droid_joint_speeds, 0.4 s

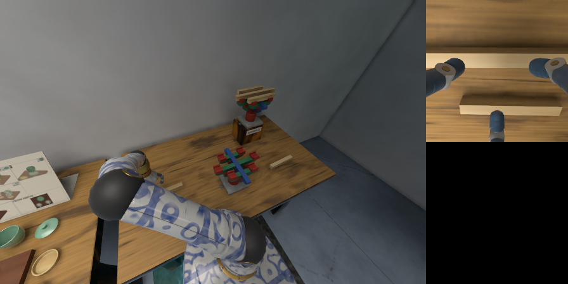R joints -63 50 -44 99 44 50 118, 474 254 92, 0 0 -100, -49 -87 0, 75, tips 0 -46 147, 39 23 146, -40 23 146. Torso joints 576. Base. Head -24 45. Camera 15 118 803, 65 -29 -70, -41 -91 0

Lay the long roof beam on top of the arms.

[0.08, 0.14, 0.09, -0.09, 0.07, -0.06, -0.02, 0.52, 0.000, 0.014, 0.000, -0.012, -0.007, 0.000, 0.012, -0.007, 0.000, 0.000, 0.000, 0.000, 0.000, 0.00, 0.00]
